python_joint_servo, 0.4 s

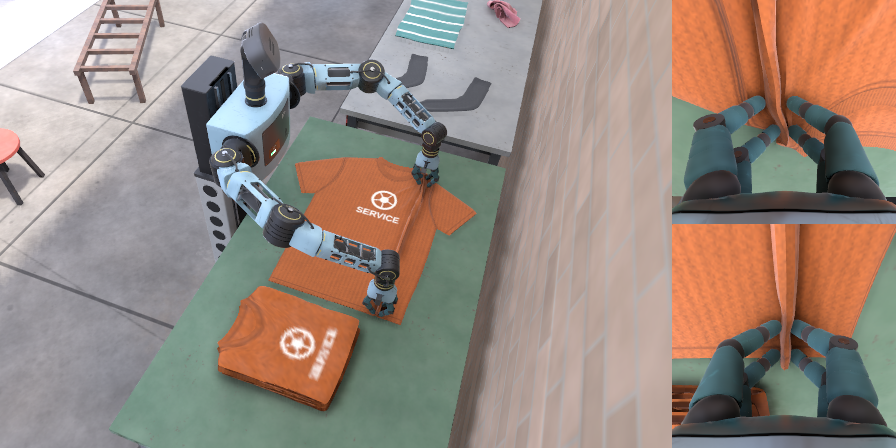R joints 94 36 -120 55 109 -70 15, 593 -328 17, 0 0 -100, 100 0 0, 7, tips 19 -10 131, 19 13 131, -19 13 131, -19 -12 131. L joints 95 32 -120 61 108 -69 23, 589 272 16, 0 0 -100, -100 1 0, 21, tips 19 10 131, 19 -27 131, -19 -12 131, -19 13 131. Torso joints 644. Base. Camera 689 -1150 1366, -19 62 -76, 94 34 4
right.servo_j([1.642, 0.626, -2.094, 0.967, 1.906, -1.215, 0.268])
right.gripper.move(0.007)
right.move_thumb(0.019, -0.010, 0.131)
right.move_index(0.019, 0.013, 0.131)
right.move_middle(-0.019, 0.013, 0.131)
right.move_ring(-0.019, -0.012, 0.131)
left.servo_j([1.659, 0.567, -2.095, 1.061, 1.883, -1.197, 0.409])
left.gripper.move(0.021)
left.move_thumb(0.019, 0.010, 0.131)
left.move_index(0.019, -0.027, 0.131)
left.move_middle(-0.019, -0.012, 0.131)
left.move_ring(-0.019, 0.013, 0.131)
torso.move(0.644)
base.move(0.000, 0.000, 0.000)

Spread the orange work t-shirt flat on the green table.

right.servo_j([1.631, 0.618, -2.093, 0.948, 1.909, -1.215, 0.260])
right.gripper.move(0.000)
right.move_thumb(0.019, -0.004, 0.131)
right.move_index(0.019, 0.008, 0.131)
right.move_middle(-0.019, 0.007, 0.131)
right.move_ring(-0.019, -0.006, 0.131)
left.servo_j([1.650, 0.560, -2.094, 1.046, 1.886, -1.196, 0.403])
left.gripper.move(0.014)
left.move_thumb(0.019, 0.002, 0.131)
left.move_index(0.019, -0.028, 0.131)
left.move_middle(-0.019, -0.009, 0.131)
left.move_ring(-0.019, 0.005, 0.132)
